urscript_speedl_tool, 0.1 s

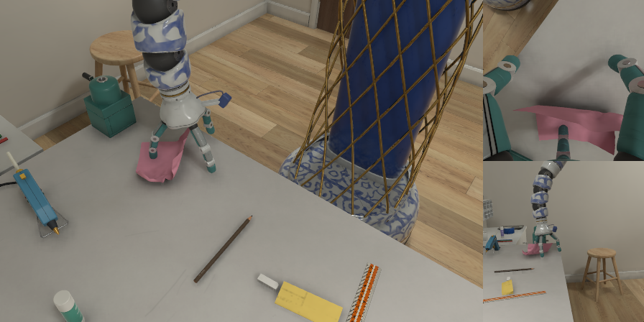R -100 597 657, 16 99 1, -44 8 -90, 140, tips 0 -70 147, 62 36 147, -80 46 140. Camera 618, 0 69 72, 100 -1 0

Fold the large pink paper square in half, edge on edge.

speedl(in_tool([0.020, -0.010, 0.005, 0.00, 0.00, 0.00]), a=5)
rq_move(0)
set_thumb([0.000, 0.000, 0.000])
set_index([0.000, 0.000, 0.000])
set_middle([0.022, -0.006, 0.011])
